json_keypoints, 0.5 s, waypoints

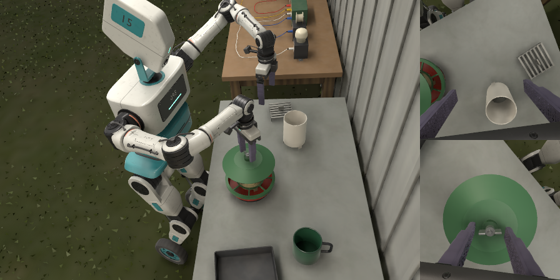R 456 -21 980, 0 0 -100, -84 55 0, 56. L 437 279 1058, 0 0 -100, 0 100 0, 128. Base. Camera 854 -876 2049, -39 59 -71, 90 42 -14
{"right": {"points": [456.1, -20.5, 1100.2, 488.0, -41.7, 980.2, 424.0, 0.1, 980.2]}, "left": {"points": [436.7, 279.2, 1178.4, 436.6, 353.1, 1058.4, 436.8, 205.1, 1058.5]}, "base": [0.0, 0.0, 0.000]}

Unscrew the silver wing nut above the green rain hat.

{"right": {"points": [474.0, -14.6, 1112.6, 505.9, -35.8, 992.7, 442.0, 6.1, 992.6]}}
